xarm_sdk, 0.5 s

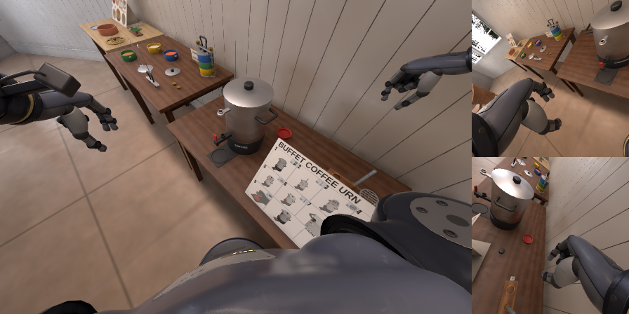R 360 -539 1157, 0 0 -100, 100 10 0, 14, tips 15 27 124, 15 67 126, 7 43 74, -10 40 66, -22 39 60. L 430 200 1162, 0 0 -100, -99 11 0, 47, tips 15 -16 125, 24 -78 126, 6 -78 126, -10 -40 66, -21 -39 59. Base. Camera 119 -19 1429, 54 -15 -83, -27 -96 0
right.set_servo_cartesian([359.9, -539.1, 1157.2, 180.0, 0.0, 95.6])
right.set_gripper_position(121)
right.move_thumb(15.1, 26.7, 124.4)
right.move_index(15.1, 67.2, 125.7)
right.move_middle(6.6, 43.5, 73.9)
right.move_ring(-9.7, 40.2, 65.9)
right.move_little(-21.7, 39.2, 59.5)
left.set_servo_cartesian([430.3, 200.0, 1162.2, -179.9, -0.1, -96.1])
left.set_gripper_position(415)
left.move_thumb(14.9, -15.9, 124.6)
left.move_index(24.1, -77.6, 125.9)
left.move_middle(6.3, -77.8, 125.7)
left.move_ring(-10.0, -39.8, 66.2)
left.move_little(-21.3, -38.6, 59.1)
base.move(0.0, 0.0, 0.0)

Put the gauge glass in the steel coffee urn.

right.set_servo_cartesian([317.0, -564.2, 1105.4, 180.0, 0.1, 106.7])
right.set_gripper_position(166)
right.move_thumb(15.0, 23.7, 124.4)
right.move_index(15.1, 70.2, 125.7)
right.move_middle(5.8, 43.3, 73.7)
right.move_ring(-9.8, 40.1, 65.9)
right.move_little(-21.5, 39.3, 59.5)
left.set_servo_cartesian([430.2, 199.8, 1162.3, -179.9, -0.1, -96.1])
left.move_thumb(15.0, -15.6, 124.6)
left.move_index(23.7, -78.1, 125.9)
left.move_middle(6.3, -78.3, 125.7)
left.move_ring(-10.0, -39.8, 66.4)
left.move_little(-21.1, -38.6, 59.1)
